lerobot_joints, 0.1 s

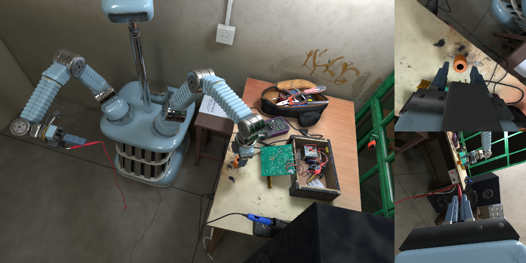R joints -50 26 -60 97 78 100 -18, 468 -24 865, -13 98 -17, 11 19 98, 8. L joints 26 3 -20 70 -13 93 -113, 307 588 813, -1 -1 -100, -91 -42 1, 52. Torso joints 238. Camera 864 540 1729, -56 -14 -82, -29 96 4
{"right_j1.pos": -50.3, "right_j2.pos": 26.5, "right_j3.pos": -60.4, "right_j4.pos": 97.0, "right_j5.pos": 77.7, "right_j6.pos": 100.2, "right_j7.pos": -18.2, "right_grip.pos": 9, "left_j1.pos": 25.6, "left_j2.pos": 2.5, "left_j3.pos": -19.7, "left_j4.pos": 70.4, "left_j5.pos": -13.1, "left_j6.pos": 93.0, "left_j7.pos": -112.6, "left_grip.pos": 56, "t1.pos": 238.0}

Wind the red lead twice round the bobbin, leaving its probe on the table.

{"right_j1.pos": -50.3, "right_j2.pos": 26.5, "right_j3.pos": -60.4, "right_j4.pos": 97.0, "right_j5.pos": 77.7, "right_j6.pos": 100.2, "right_j7.pos": -18.2, "right_grip.pos": 0, "left_j1.pos": 25.9, "left_j2.pos": 2.1, "left_j3.pos": -19.9, "left_j4.pos": 73.5, "left_j5.pos": -13.2, "left_j6.pos": 90.2, "left_j7.pos": -112.4, "left_grip.pos": 56, "t1.pos": 238.0}
